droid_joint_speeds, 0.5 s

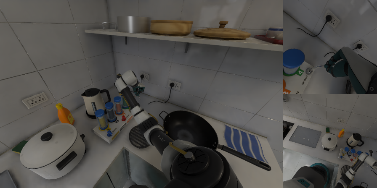R joints 45 24 79 -16 -104 55, 535 -498 1013, 1 -1 -100, 26 -97 1, 0, tips 14 42 124, 24 46 124, 7 52 126, -10 41 62, -21 39 56. Torso joints 349. Base. Head -45 34. Camera 70 -65 1467, 57 -59 -58, -71 -71 2

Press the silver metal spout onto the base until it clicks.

[-0.03, 0.00, -0.01, 0.01, 0.04, 0.02, 1.00, 0.001, 0.010, -0.005, -0.002, -0.004, -0.002, -0.001, -0.005, -0.005, 0.000, 0.000, 0.000, -0.001, 0.002, -0.002, 0.000, 0.000, 0.000, 0.000, 0.00, 0.00]
